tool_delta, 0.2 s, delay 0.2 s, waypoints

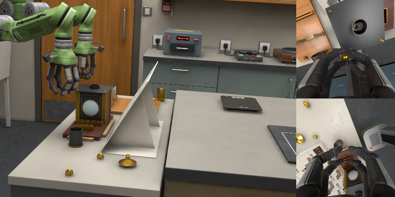R -276 344 1384, 0 100 0, -86 0 50, 14, tips 18 -15 147, 18 15 147, -18 14 146, -18 -15 147. L -250 355 1708, 0 100 0, -44 0 -90, 0, tips 19 4 145, 18 -5 146, -18 -5 146, -18 4 146. Base. Camera 543, 1 25 97, 100 -6 0

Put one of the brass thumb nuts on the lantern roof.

R500500500501500499501t500500500i500500500m500500500r500500500 L500501508500500472501t500472481i500540469m500541467r500459467 B500500500
